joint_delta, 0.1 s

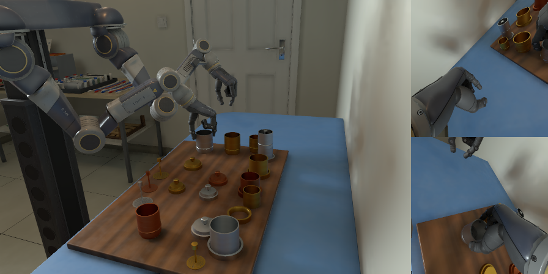R joints -63 37 25 83 -13 -79 -4, 443 173 78, 0 0 -100, 77 64 0, 36, tips 15 10 125, 16 80 126, 7 44 71, -9 40 63, -21 40 57. L joints 6 41 47 101 3 -111 -59, 455 404 133, 0 0 -100, -98 18 0, 12, tips 15 -27 124, 15 -66 125, 6 -43 73, -10 -40 66, -21 -39 59. Torso joints 569. Base. Camera 815 -764 458, -34 87 -36, 94 35 -5

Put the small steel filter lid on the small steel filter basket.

R516508501528505469481485t500505500i500495500m500500498r500500498l500501498 L500500500501500500500501t500500500i500499500m500500501r500500501l501500500
